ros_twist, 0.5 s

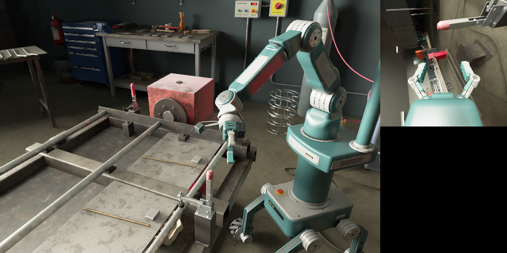R 618 322 1044, 34 87 -35, -14 -32 -94, 64. Base. Camera 898 892 1460, -25 -85 -46, -96 29 -2

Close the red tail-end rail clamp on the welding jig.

twist: {linear: {x: -0.008, y: -0.003, z: 0.002}, angular: {x: 0.00, y: 0.00, z: 0.01}}
gripper: {position: 0.070}
cmd_vel: {linear: {x: -0.001, y: 0.002}, angular: {z: 0.001}}
